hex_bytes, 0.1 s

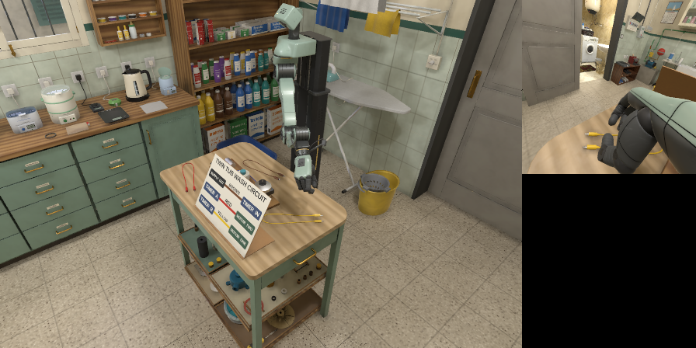R 229 943 1189, 35 92 -19, -37 -5 -93, 8, tips 22 36 129, 24 76 130, 8 52 90, -13 48 80. Base. Camera 1077, -1 58 81, 100 1 0

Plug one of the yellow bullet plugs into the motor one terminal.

7D17FA86F800800800EE1800800800800800800800800800800800800800800800
